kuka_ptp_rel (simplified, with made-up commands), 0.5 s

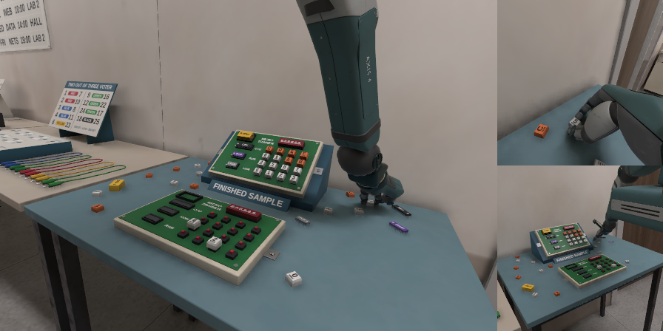R joints 21 95 56 -23 53, 744 -222 14, 55 30 -78, 50 -87 1, 7, tips 16 32 125, 15 63 125, 6 44 73. Torso joints 842. Base. Camera 63 -249 272, 82 50 -29, 53 -85 5

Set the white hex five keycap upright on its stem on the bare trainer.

PTP_REL {A1 -1.34, A2 1.33, A3 -14.44, A4 25.60, A5 -40.89}
GRIP(3.3)
